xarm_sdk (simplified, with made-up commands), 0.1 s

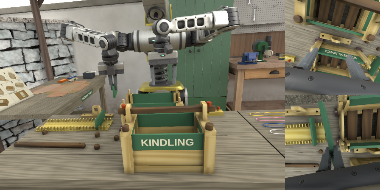R 351 -220 220, -19 -4 -98, -15 99 -1, 8. L 435 12 257, 0 1 -100, 2 -100 -1, 73. Base. Camera 1173 2 433, -95 -10 -30, -9 99 -7
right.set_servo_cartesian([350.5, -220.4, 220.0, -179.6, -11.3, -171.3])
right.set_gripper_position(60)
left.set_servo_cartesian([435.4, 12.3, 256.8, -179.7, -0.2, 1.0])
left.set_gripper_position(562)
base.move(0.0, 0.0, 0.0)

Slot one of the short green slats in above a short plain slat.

right.set_servo_cartesian([329.9, -185.5, 225.9, -179.8, -13.6, -178.7])
right.set_gripper_position(0)
left.set_servo_cartesian([435.4, 12.3, 257.8, -179.7, -0.2, 1.0])
base.move(-0.2, 0.0, 0.0)
